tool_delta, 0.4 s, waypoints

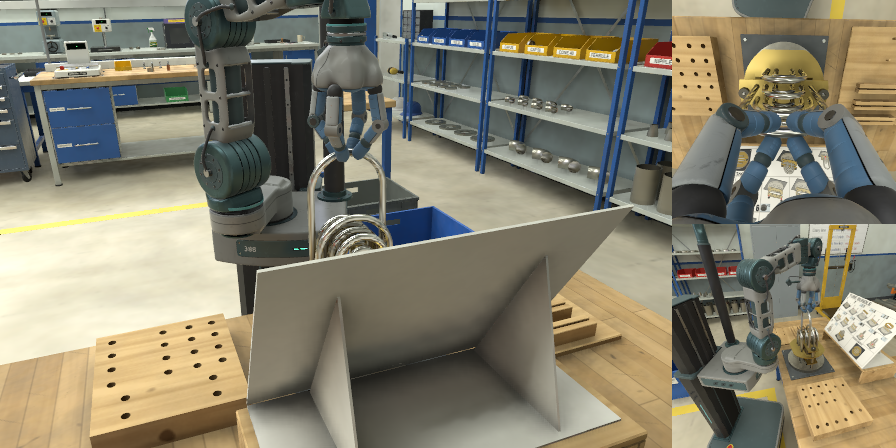R 14 211 845, 0 100 0, 92 1 -40, 17, tips 0 -18 157, 17 0 157, 0 18 156, -18 0 157. Base. Camera 561, -1 37 93, 100 2 0

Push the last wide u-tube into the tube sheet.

R500497566500500500485t500509495i482501490m498483490r520501489 B500500500
